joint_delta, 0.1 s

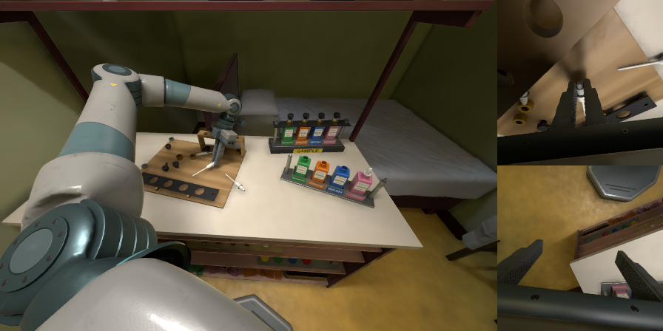R joints 117 58 -92 127 -65 98 -109, 439 -282 258, 0 0 -100, 0 100 0, 128. L joints 107 59 -124 95 -77 93 15, 498 482 41, -39 12 -91, -29 -96 0, 13. Torso joints 686. Base. Head 34 44. Camera 124 47 554, 59 40 -70, 56 -83 0

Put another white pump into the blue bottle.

R500501500500500500500500 L555508536573501494593487 B500500500
